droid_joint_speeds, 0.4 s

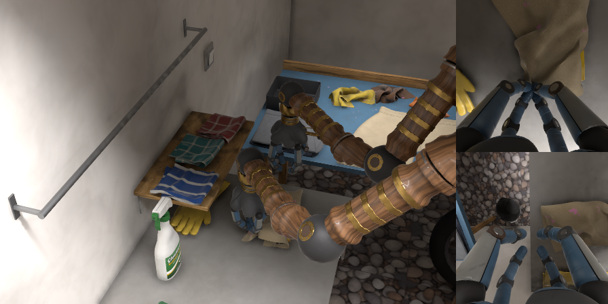R joints -50 33 88 98 -33 -97 -87, 598 -339 1007, 0 0 -100, 71 70 0, 38, tips 0 -29 179, 28 0 179, 0 29 179, -29 0 179. L joints 16 40 -78 73 43 -79 93, 641 -60 952, 0 -11 -99, -77 -63 7, 0, tips 0 10 179, 13 0 178, 2 -7 176, -9 -1 178. Torso joints 665. Base. Camera 279 1205 2206, 27 -76 -59, -95 -32 -1

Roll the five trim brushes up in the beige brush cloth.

[0.00, 0.00, 0.00, 0.00, 0.00, 0.00, 0.00, 0.80, 0.000, 0.000, 0.000, 0.000, 0.000, 0.000, 0.000, 0.000, 0.000, 0.000, 0.000, 0.000, 0.17, -0.09, 0.01, 0.11, 0.04, 0.08, -0.13, 1.00, 0.000, 0.000, 0.000, 0.000, 0.000, 0.000, 0.000, 0.000, 0.000, 0.000, 0.000, 0.000, 0.000, 0.000, 0.000, 0.000]
